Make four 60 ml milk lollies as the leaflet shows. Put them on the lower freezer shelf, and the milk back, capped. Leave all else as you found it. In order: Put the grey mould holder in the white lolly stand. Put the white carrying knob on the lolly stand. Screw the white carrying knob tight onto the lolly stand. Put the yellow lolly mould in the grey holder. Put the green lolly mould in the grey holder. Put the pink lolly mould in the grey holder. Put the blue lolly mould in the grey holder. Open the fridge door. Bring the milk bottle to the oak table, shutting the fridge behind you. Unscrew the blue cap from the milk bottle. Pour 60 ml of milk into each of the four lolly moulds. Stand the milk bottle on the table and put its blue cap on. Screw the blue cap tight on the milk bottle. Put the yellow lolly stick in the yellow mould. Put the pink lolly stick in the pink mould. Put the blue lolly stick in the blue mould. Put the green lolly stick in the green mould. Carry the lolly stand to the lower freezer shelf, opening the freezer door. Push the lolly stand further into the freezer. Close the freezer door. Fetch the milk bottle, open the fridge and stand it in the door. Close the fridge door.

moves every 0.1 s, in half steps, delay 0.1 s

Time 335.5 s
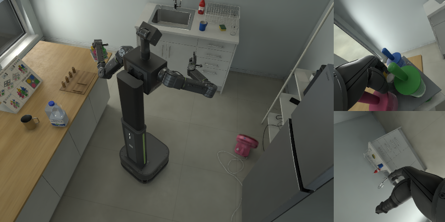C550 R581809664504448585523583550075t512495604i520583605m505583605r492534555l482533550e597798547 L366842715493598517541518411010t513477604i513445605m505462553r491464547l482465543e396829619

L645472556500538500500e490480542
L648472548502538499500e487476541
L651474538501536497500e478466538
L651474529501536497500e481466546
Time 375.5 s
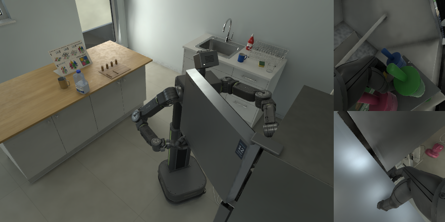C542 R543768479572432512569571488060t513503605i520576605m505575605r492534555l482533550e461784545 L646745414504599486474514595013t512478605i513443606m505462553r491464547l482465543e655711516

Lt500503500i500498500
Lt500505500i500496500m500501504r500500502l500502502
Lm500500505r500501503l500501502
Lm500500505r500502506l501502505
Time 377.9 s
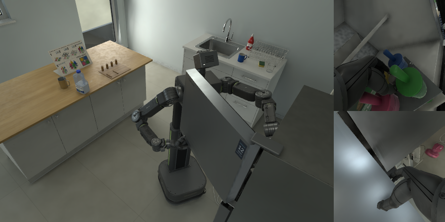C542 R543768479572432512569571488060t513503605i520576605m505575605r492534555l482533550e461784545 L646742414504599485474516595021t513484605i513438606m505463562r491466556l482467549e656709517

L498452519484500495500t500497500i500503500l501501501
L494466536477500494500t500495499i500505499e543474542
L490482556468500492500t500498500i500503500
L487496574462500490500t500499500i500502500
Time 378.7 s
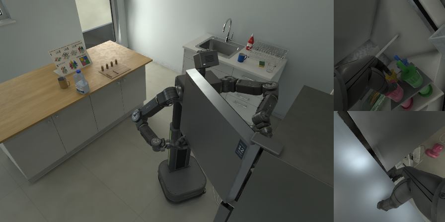C542 R543768479572432512569571488060t513503605i520576605m505575605r492534555l482533550e461783545 L643735428514587453477549584011t513477604i513445605m505463562r492466555l482467550e672706533

L485532557469502493500t500499500i500501500r499500500e530536530
L491552537481500495500t500496499i500505499m500500499r499500499l500500499
L495566519t500498500i500501500r499500500l500501500
L498574506
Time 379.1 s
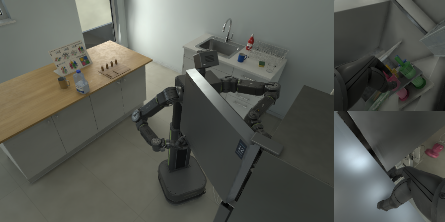C542 R543768479572432512569571488060t513503605i520576605m505575605r492534555l482533550e461784545 L640739438518575437480566573006t513474604i513448605m506463563r492466555l482467550e678712540

L500572500
L502556494m500500501e496530486
L504536488e494516488
L505518484e491508485
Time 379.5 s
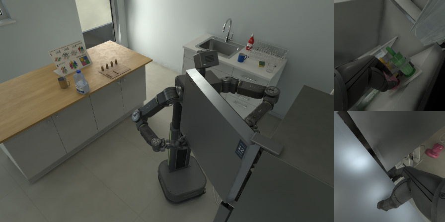C542 R543768479572432512569571488060t513503605i520576605m505575605r492534555l482533550e461784545 L640753438518575436480566572005t513473605i513448606m506463562r491466556l482467550e678720537

L506506479e493502489
L507500475e490504484
L508498468e488502483
L510498462e487500482
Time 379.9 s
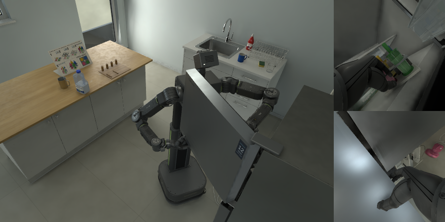C542 R543768479572432512569571488060t513503605i520576605m505575605r492534555l482533550e461784545 L641754433518575436480566572004t513473605i513450605m506463563r491466556l482468550e677721535

L514500454e482502475
L514500447i499495501e480502474
L514500444i499494501e479504472
L514500447i499493501e477506471
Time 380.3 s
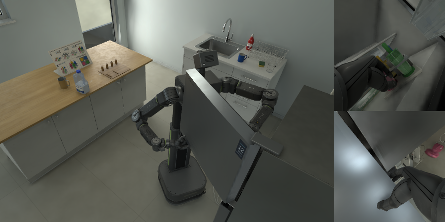C542 R543768479572432512569571488060t513503605i520576605m505575605r492534555l482533550e461784545 L643754427518575436480566572003t513473605i514452604m506463563r491466556l482468550e674721532

L513500449i499492502e474506469
L513498449497500500500e474506471
L513498449i499493502e471504469
L513496449i499494501
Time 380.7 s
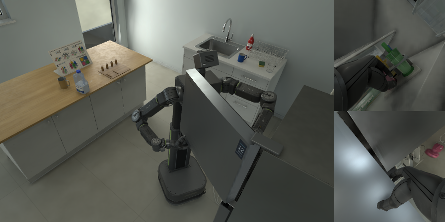C542 R543768479572432512569571488060t513503605i520576605m505575605r492534555l482533550e461784545 L646754417518575436480566572005t513473605i513449605m506463563r491466556l482468550e670722526

L515496450
L513498452
L512498453
L509498463
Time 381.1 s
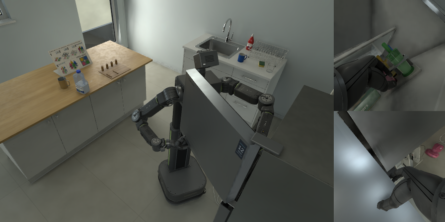C542 R543768479572432512569571488060t513503605i520576605m505575605r492534555l482533550e461784545 L648754407518575436480567572005t513473605i513448605m506463563r491466556l482468550e665723521

L507498475
L504498488
hold
hold
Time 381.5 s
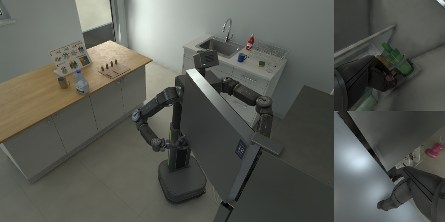C542 R543768479572432512569571488060t513503605i520576605m505575605r492534555l482533550e461784545 L649754402518574436480567572005t513473605i513448605m506463563r491466556l482468550e661724518

L502498501
hold
hold
Le501520498
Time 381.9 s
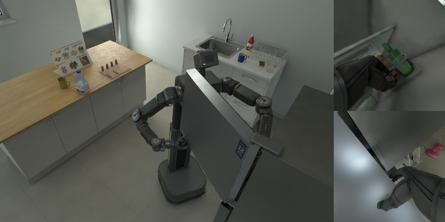C542 R543768479572432512569571488060t513503605i520576605m505575605r492534555l482533550e461784545 L649754401518574435480567572005t513473605i513448605m506463563r491466556l482468550e661724517

Re501502498 L499498502e506548502
Le505568507
Le499580504
Li499495500e492580501
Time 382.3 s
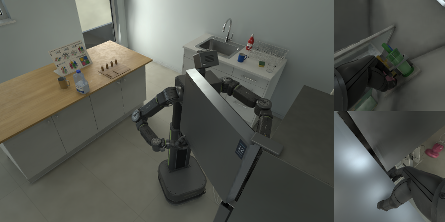C542 R543768479572432512569571488060t513503605i520576605m505575605r492534555l482533550e461784545 L649754401518574436480567572005t513473605i513448605m506463563r491466556l482468550e661730518

Le484580500
Le477580500
L503498503e470578499
Li499495501e461576497
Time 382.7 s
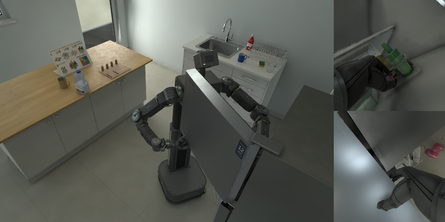C542 R543768479572432512569571488060t513503605i520576605m505575605r492534555l482533550e461784545 L649754401518575436480567572005t513473605i513448605m506463563r491466556l482468550e660744518

Le453572495
Le444568493
Le435562491
Li499495502e434554490
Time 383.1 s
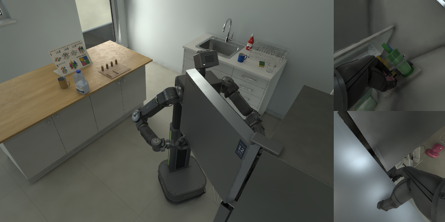C542 R543768479572432512569571488060t513503605i520576605m505575605r492534555l482533550e461784545 L649754401517575436480567572005t513473605i513447605m506463563r491466556l482468550e650759517

L501500511
L499498520
L494494536e512520520
L488492557i500501500e525526530
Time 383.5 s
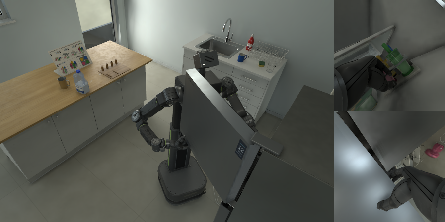C542 R543768479572432512570571488060t513503605i520576605m505575605r492534555l482533550e461784545 L649754402517574436480567572007t513473605i512444607m506463563r491466556l482468550e645764517

L481492580i501504499e522544543
L475494598i501504499e515556551
L472496611
L470496617
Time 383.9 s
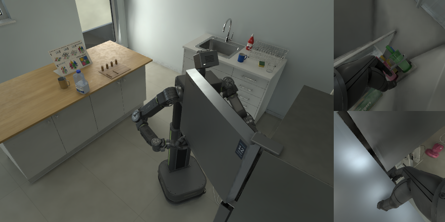C542 R543768479572432512569571488060t513503605i520576605m505575605r492534555l482533550e461784546 L646753414518574435480567571006t513473605i513447606m506463563r491466556l482468550e648771524

L469498621
L469498624
L469498624
L469498624
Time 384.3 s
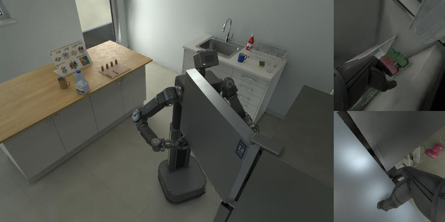C542 R543768479572432512569571488060t513503605i520576605m505575605r492534555l482533550e461784545 L640752435518574435480568571005t513473605i513447606m506463563r491466556l482468550e651781536

L470504620e517530562
L471514615
L475538604
L481564593
